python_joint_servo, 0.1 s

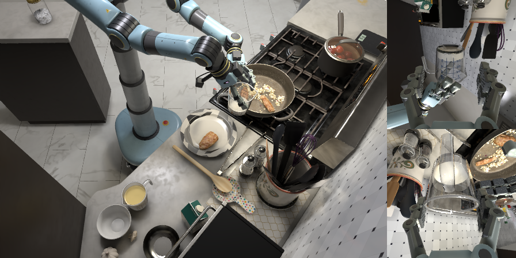R joints 50 -13 56 10 -77 -32, 707 -34 312, 44 37 -82, -64 77 0, 86. L joints 24 -5 60 90 -47 -97, 650 24 262, 65 -76 -1, 76 65 0, 91. Torso joints 747. Camera 965 -594 1036, -35 41 -85, 76 65 0
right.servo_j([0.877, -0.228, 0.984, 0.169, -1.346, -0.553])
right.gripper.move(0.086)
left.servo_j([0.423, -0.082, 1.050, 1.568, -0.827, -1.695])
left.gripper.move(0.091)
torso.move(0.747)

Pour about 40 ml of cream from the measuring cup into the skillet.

right.servo_j([0.877, -0.228, 0.989, 0.169, -1.350, -0.553])
right.gripper.move(0.076)
left.servo_j([0.455, -0.110, 1.004, 1.560, -0.801, -1.715])
